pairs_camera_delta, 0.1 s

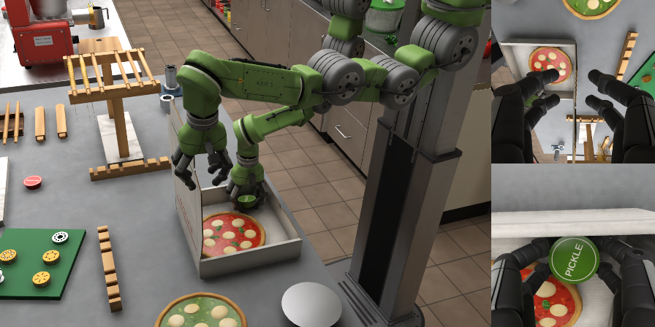R 3 119 1508, -2 82 57, 95 -16 27, 31, tips 18 -24 146, 18 23 146, -18 23 146, -18 -23 147. L -91 27 1059, -7 71 70, -95 17 -26, 34, tips 18 25 147, 18 -25 146, -18 -25 147, -18 25 146. Base. Camera 1826, 2 -83 -56

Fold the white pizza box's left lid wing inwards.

R: position x=+0 y=+0 z=+1 rotation rx=-0.1 ry=+0.0 rz=+0.0 grip=+1 thumb thumb_x=+0 thumb_y=+0 thumb_z=+0 index index_x=+0 index_y=+0 index_z=+0 middle middle_x=+0 middle_y=+0 middle_z=+0 ring ring_x=+0 ring_y=+0 ring_z=+0 | L: position x=-9 y=+2 z=+1 rotation rx=-0.5 ry=-0.7 rz=+0.2 grip=+1 thumb thumb_x=+0 thumb_y=+0 thumb_z=+0 index index_x=+0 index_y=+0 index_z=+0 middle middle_x=+0 middle_y=+0 middle_z=+0 ring ring_x=+0 ring_y=+0 ring_z=+0 | base forward=+0 left=+0 turn_left=+0.0
